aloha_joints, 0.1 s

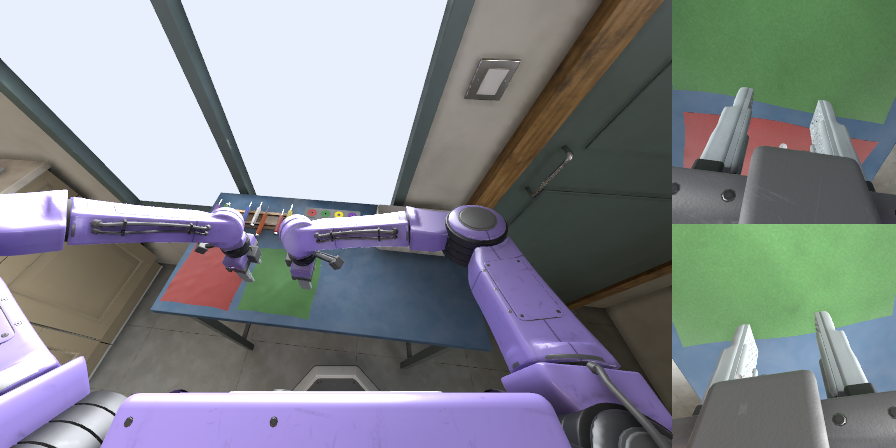R joints 83 6 80 91 -69 -95 33, 407 80 44, 0 0 -100, 99 -13 0, 49. L joints 127 45 27 118 -64 -58 -28, 429 249 43, 0 0 -100, -99 13 0, 49. Torso joints 743. Base. Head 0 52. Camera 125 0 652, 62 0 -79, 0 -100 0
[2.215, 0.789, 0.478, 2.058, -1.125, -1.004, -0.483, 0.52, 1.450, 0.097, 1.393, 1.588, -1.199, -1.659, 0.570, 0.52, 0.743, 0.000, 0.000, 0.000, 0.000, 0.908]

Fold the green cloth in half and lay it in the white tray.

[2.169, 0.771, 0.472, 2.043, -1.171, -0.958, -0.473, 0.52, 1.425, 0.093, 1.369, 1.580, -1.238, -1.625, 0.569, 0.52, 0.743, 0.000, 0.000, 0.000, -0.003, 0.910]
